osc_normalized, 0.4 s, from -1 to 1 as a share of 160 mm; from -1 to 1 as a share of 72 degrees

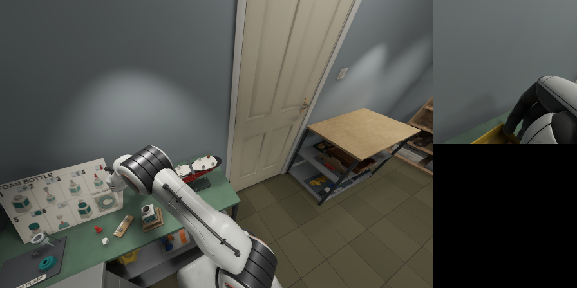R 766 228 45, 35 8 -93, 51 -85 12, 7, tips 24 46 155, 25 87 157, 9 62 105, -14 56 93, -31 56 84. Base. Camera 18 118 835, 67 -36 -65, -47 -88 0

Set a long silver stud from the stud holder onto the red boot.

[-0.503, 0.335, 0.044, -0.127, 0.023, 0.320, 0.85, 0.001, -0.022, 0.000, 0.000, 0.013, -0.002, 0.000, 0.000, 0.000, 0.000, 0.000, 0.000, 0.000, 0.000, 0.000, 0.000, 0.000, 0.000]
